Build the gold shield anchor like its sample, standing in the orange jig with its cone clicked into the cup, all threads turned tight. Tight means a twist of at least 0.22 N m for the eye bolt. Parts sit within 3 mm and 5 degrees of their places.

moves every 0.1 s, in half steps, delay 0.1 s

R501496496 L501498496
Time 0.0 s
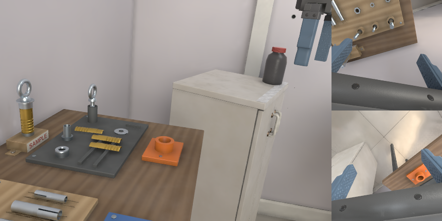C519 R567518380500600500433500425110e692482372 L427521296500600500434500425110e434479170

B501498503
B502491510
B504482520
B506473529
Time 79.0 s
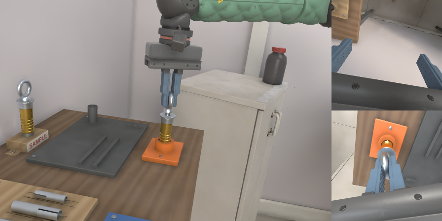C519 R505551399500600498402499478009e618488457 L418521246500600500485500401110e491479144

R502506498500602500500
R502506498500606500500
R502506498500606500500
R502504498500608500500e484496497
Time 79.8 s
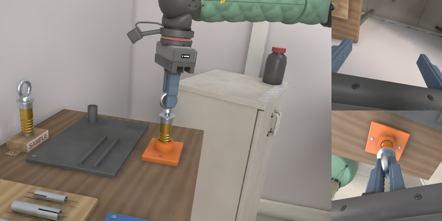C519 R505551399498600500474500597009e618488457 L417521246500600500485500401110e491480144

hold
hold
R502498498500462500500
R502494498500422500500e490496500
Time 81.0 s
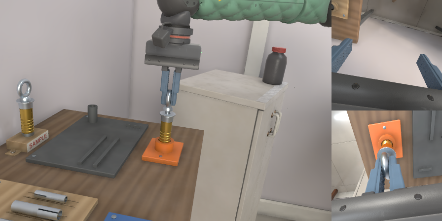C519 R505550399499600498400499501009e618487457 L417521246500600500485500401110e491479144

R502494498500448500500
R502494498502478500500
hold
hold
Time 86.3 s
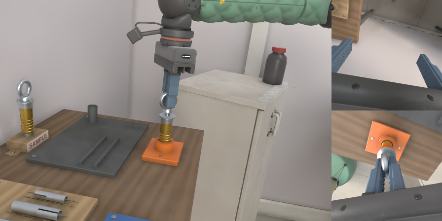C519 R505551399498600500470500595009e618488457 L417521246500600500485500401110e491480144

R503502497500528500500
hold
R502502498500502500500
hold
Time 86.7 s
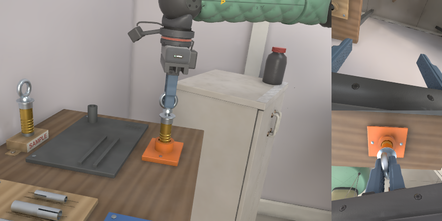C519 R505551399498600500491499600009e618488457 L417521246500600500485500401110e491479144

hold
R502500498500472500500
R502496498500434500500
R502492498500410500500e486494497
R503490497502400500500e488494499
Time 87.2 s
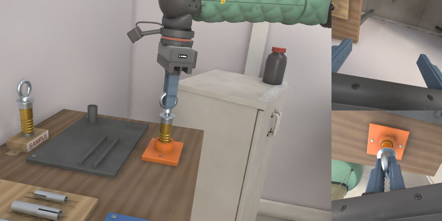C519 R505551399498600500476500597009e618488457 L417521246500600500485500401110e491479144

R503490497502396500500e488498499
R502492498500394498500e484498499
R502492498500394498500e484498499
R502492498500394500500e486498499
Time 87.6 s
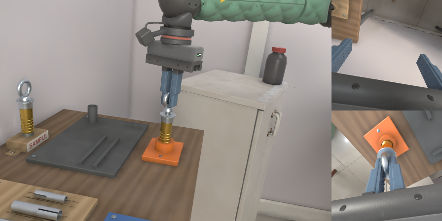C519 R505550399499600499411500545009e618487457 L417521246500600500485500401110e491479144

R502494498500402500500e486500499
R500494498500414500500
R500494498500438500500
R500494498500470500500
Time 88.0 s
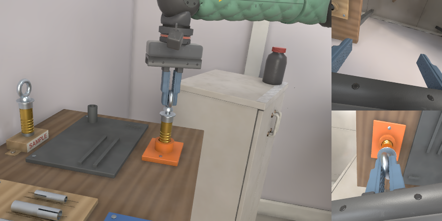C519 R505550399500600498404499473009e618488457 L417521246500600500485500401110e491479144

hold
R503496497
hold
R502496498500510500500
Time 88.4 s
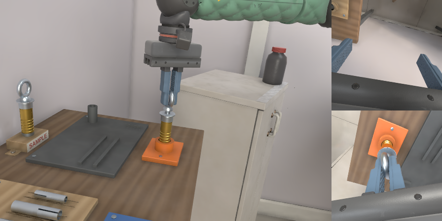C519 R505550399500600498408499461009e618488457 L417521246500600500485500401110e491479144

R502496498500534498500
R500494498500560500500e484494497
R500494498500580500500
R502494498500592500500
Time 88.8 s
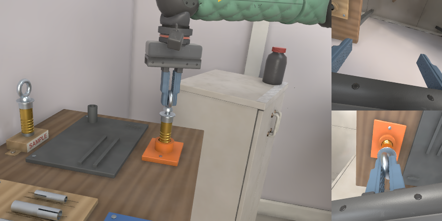C519 R505550399500600498401500485009e618487457 L417521246500600500485500401110e491479144

R502496498500600500500
R502496498500594500500e490498500
R503494497502590500500
R503494497502576500500
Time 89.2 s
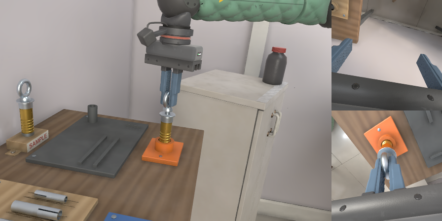C519 R505550399499600498416500554009e618488457 L417521247500600500485500401110e491479144

R502496498500558500500
R502496498500538500500
R502494498500516500500
R502494498
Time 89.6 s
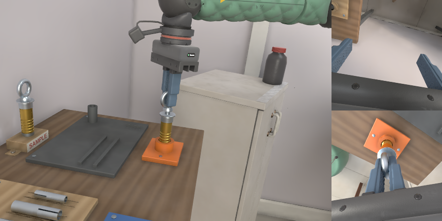C519 R505550399498600500448499586009e618488457 L417521246500600500485500401110e491479144

hold
hold
R502498498
R502500498
R502504498
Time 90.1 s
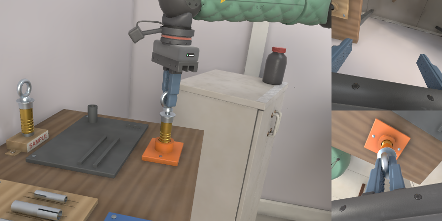C519 R505550399498600499450500586009e618488457 L417521246500600500485500401110e491479144

R502508498
R502512498
R502518498e480496496
R502522498
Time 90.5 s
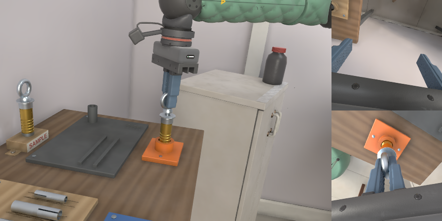C519 R505551399498600500450499586009e618488457 L418521246500600500485500401110e491479144

R502526498
hold
hold
hold
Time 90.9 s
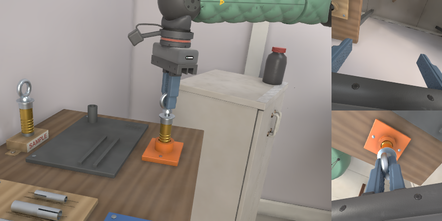C519 R505551399498600499450500586009e618487457 L417521246500600500485500401110e491480144

R502514498
R503506497
R503500497
R503496497
R503494497
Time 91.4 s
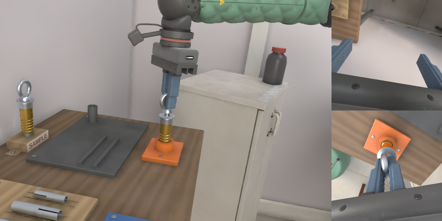C519 R505551399498600499450500586009e618488457 L417521247500600500485500401110e491480144

hold
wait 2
R503494497502500500537
hold
hold
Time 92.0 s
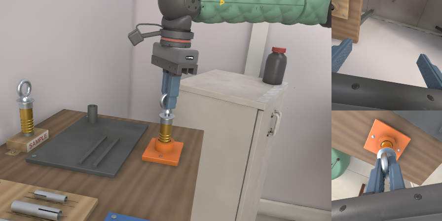C519 R505551399498600499450500586009e618488457 L417521247500600500485500401110e491480144

hold
hold
hold
R498496500
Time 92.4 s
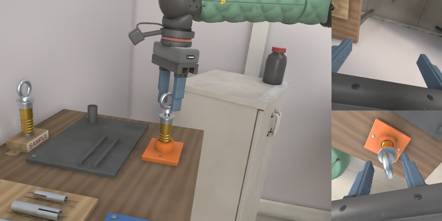C519 R505551398498600500450499586046e618487457 L417521246500600500485500401110e491480144

R485490501500496498500
R469484502501490496500
R460488504501486496500
R461494510502482498500
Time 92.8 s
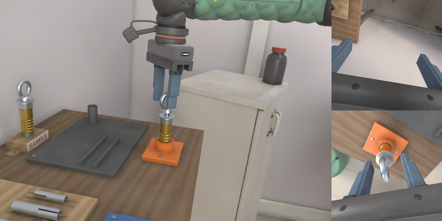C519 R501549399500600500446500584046e614486457 L417521246500600500485500401110e491480144

R475496523502482500500
R488496536500482500500
R510498539500482500500
R526498534500482502500
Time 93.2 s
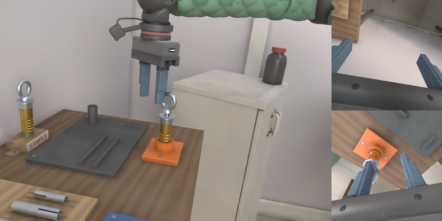C519 R495549404501600500436500577047e610486456 L417521246500600500485500401110e491480144

R539498520500482500500
R543496501502480500500
R535496479502482500500
R524498464500482500500e488494498
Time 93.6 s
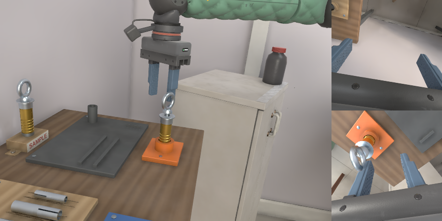C519 R502549409500600500425500567046e619488457 L417521247500600500485500401110e491480144

R506498452500480500500
R488496450500482500500
R472498457498482498500
R460498469498482500500
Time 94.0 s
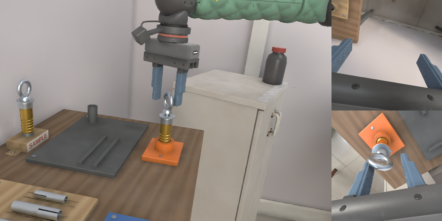C519 R503549400500600501417499555046e616487457 L417521246500600500485500401110e491479144

R459498489500482500500
R465496511500482500500
R478496528500482502500
R492496539500482502500
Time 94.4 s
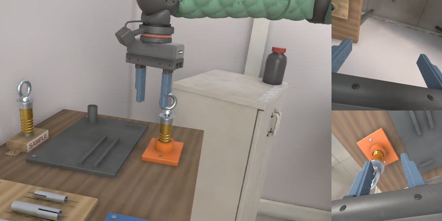C519 R496550397501600500411501545047e607486456 L417521247500600500485500401110e491479144

R512496539502482500500
R528496532502482500500
R538498514500482500500
R542498497500482500500
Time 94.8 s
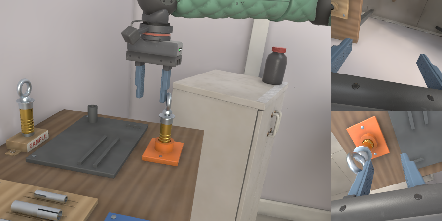C519 R496550406500600500405500530046e612487457 L417521247500600500485500401110e491479144

R536498473500482500500e502496498
R523498458500482500500
R505496448500480500500
R491496447500482498500
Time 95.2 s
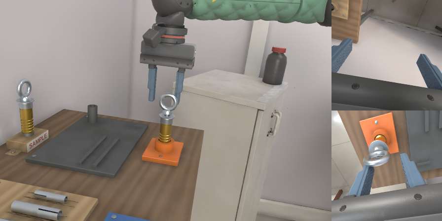C519 R502550403500600500402500519046e616487457 L418521246500600500485500401110e491479144

R476496458500482498500
R465498474500482500500
R462498496500482502500
R468498516500482500500
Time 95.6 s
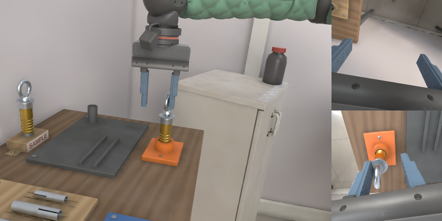C519 R498550393501600501400501503047e607485456 L417521246500600500485500401110e491479144

R479496532500482500500
R494496540500482502500
R514496538500482502500
R531496527502482500500
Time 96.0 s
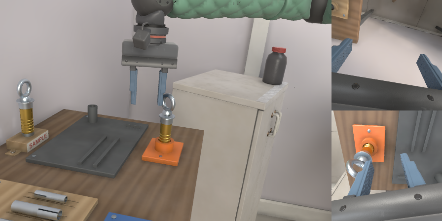C519 R493550399500600500401500489046e606486456 L417521246500600500485500401110e491479144

R539496508502482500500
R543496489500480500500
R537496469500480500500e506498501
R526498454500482498500e486494499
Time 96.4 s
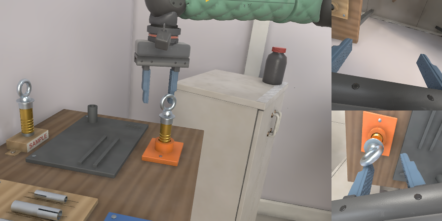C519 R500550402500600500403500475046e614487457 L417521246500600500485500401110e491479144

R509498449500482498500e462492494
R492498449500482500500
R475496464500482500500
R467498481500482500500
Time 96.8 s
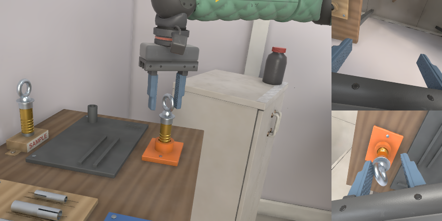C519 R502550392500600501408500461047e611486456 L417521246500600500485500401110e491479144

R468496495500486500500
R476496507500490500500
R486496507500494500500
hold
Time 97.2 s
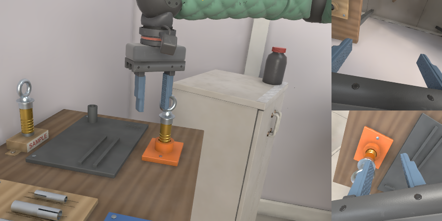C519 R496551391501600500413501451047e604485455 L417521247500600500485500401110e491479144

hold
hold
R496496509500494502500
R492496521500490500500
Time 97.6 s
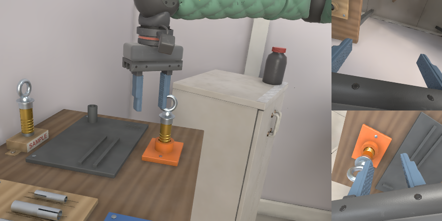C519 R495551391501600500413501451046e604485455 L417521246500600500485500401110e491479144

R496496530500486500500
R505498534500482500500
R522498529502482500500
R537496516502482500500
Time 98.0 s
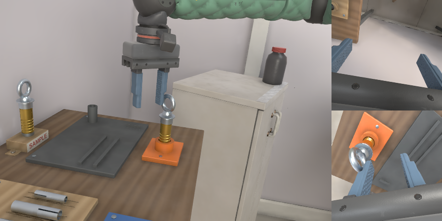C519 R494551397501600500419500442046e607486456 L417521246500600500485500401110e491479144

R547496498500482500500
R547498479500482500500
R538498463500482500500e502498500
R524496452500482500500e480492496
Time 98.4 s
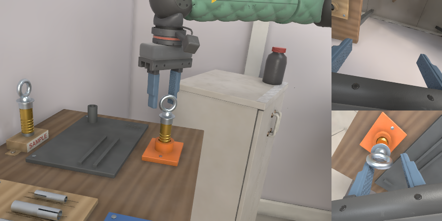C519 R503551398500600500427500431046e615488457 L418521247500600500485500401110e491479144

R504496454500482498500
R486498460500482498500
R471498473500482500500
R463498490500482500500
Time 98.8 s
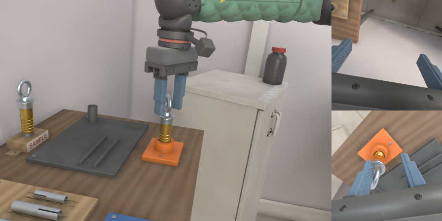C519 R504551389501600501438501422047e610486456 L417521246500600500485500401110e491480144

R463496509500482500500
R470496526500482502500
R486496536500482502500
R505496536500482500500
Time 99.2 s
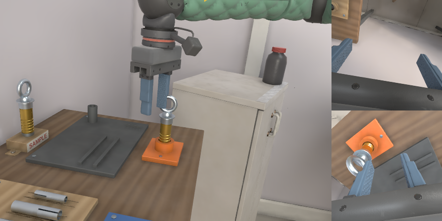C519 R497551391500600500449501414046e605486455 L417521246500600500485500401110e491479144

R524496530500482500500
R541496519500482500500
R549496502502482500500
R550496486502482500500
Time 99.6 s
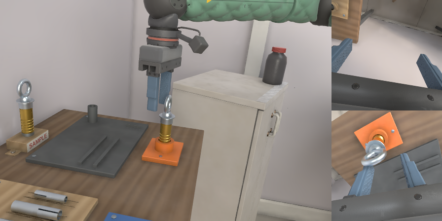C519 R500551397500600500461500408046e612487457 L417521246500600500485500401110e491479144

R540498476500486500500e506496499
R525498477500490500494
R501500496500494500500
R484506519500498498489
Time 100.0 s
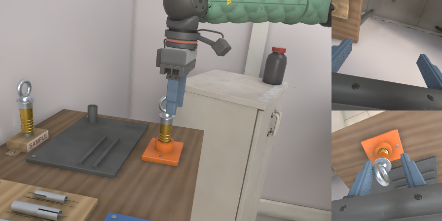C519 R509551394500600501472501404041e618487457 L418521246500600500485500401110e491479144

R482506525
R488504518500500500478
R494500509
R500496500
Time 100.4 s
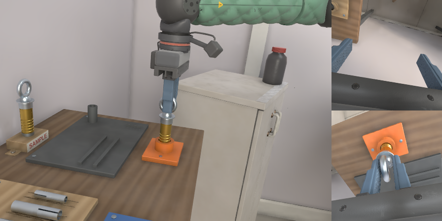C519 R505553398501600501473501404011e617488457 L417521247500600500485500401110e491479144

R500496500500500500497
hold
hold
R500496500502506500500
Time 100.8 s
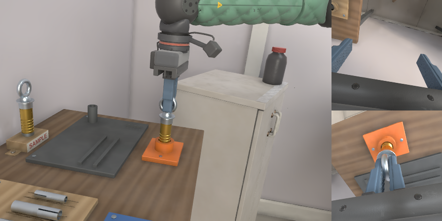C519 R505553399501600500473500404009e617488457 L417521246500600500485500401110e491479144

R500496498502534500500
R500496498502568500500
R500496500502592502500
R500496500502606502500e490498500
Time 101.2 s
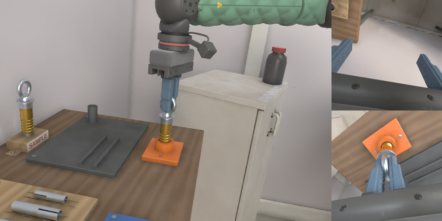C519 R505553398501600500441500419009e617488457 L417521246500600500485500401110e491479144

R500496500502606500500
R502496500502600500500
R502496500502592500500
R502496500502582500500e486494497
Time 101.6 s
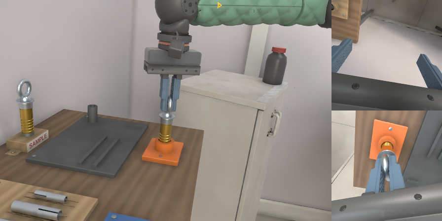C519 R505553398500600500402500482009e617488457 L417521246500600500485500401110e491479144

R502496500502570500500
R504496501502552500505
R504496501500532500500
hold
